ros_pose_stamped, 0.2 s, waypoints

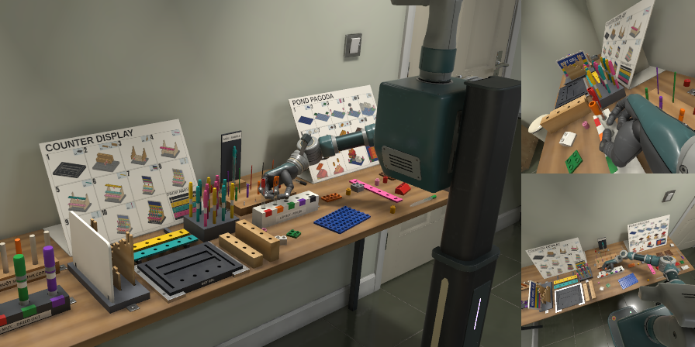R 483 68 65, -62 53 -58, 65 76 0, 1, tips 18 34 106, 19 56 108, 6 45 64, -10 42 57, -21 41 52. Base. Camera -707 1146 785, 71 -60 -37, -64 -77 4
pose: {position: {x: 0.4832, y: 0.0679, z: 0.0651}, orientation: {x: -0.310, y: -0.833, z: -0.161, w: 0.429}}
gripper: {position: 0.0014}
thumb: {thumb_x: 0.0177, thumb_y: 0.0342, thumb_z: 0.1064}
index: {index_x: 0.0185, index_y: 0.0565, index_z: 0.1079}
middle: {middle_x: 0.0061, middle_y: 0.0446, middle_z: 0.0643}
ring: {ring_x: -0.0097, ring_y: 0.0425, ring_z: 0.0573}
little: {little_x: -0.0213, little_y: 0.0410, little_z: 0.0521}
base: {forward: 0.0000, left: 0.0000, turn_left: 0.000}

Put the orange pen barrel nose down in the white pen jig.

pose: {position: {x: 0.4830, y: 0.0679, z: 0.0648}, orientation: {x: -0.310, y: -0.833, z: -0.161, w: 0.429}}
gripper: {position: 0.0056}
thumb: {thumb_x: 0.0177, thumb_y: 0.0309, thumb_z: 0.1064}
index: {index_x: 0.0185, index_y: 0.0597, index_z: 0.1080}
middle: {middle_x: 0.0061, middle_y: 0.0446, middle_z: 0.0645}
ring: {ring_x: -0.0099, ring_y: 0.0424, ring_z: 0.0564}
little: {little_x: -0.0209, little_y: 0.0410, little_z: 0.0522}
base: {forward: 0.0001, left: 0.0002, turn_left: 0.000}
